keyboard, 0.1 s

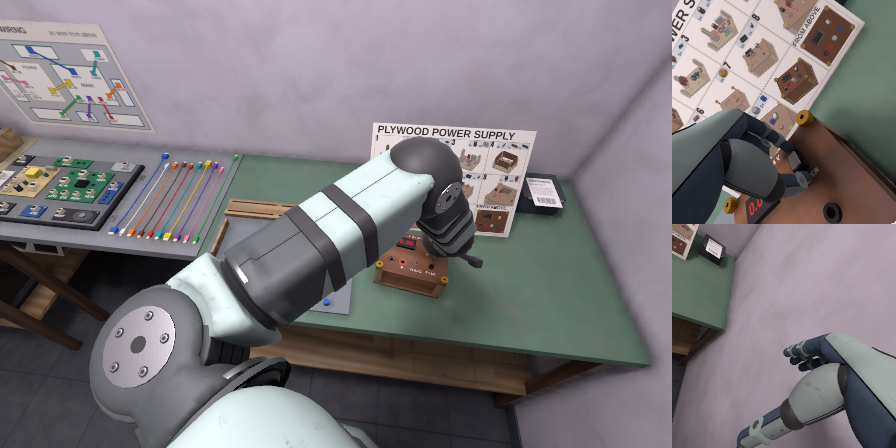R 520 215 -184, 0 100 0, 69 0 73, 81, tips 13 -10 103, 18 89 104, 3 90 105, -11 90 102. L 243 673 451, 1 100 5, -29 5 -96, 16, tips 13 -20 105, 13 -60 106, 6 -37 53, -9 -37 46. Base. Head 43 52. Camera 764, 0 79 62, 100 0 0

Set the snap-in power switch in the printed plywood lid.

L> r2 z3
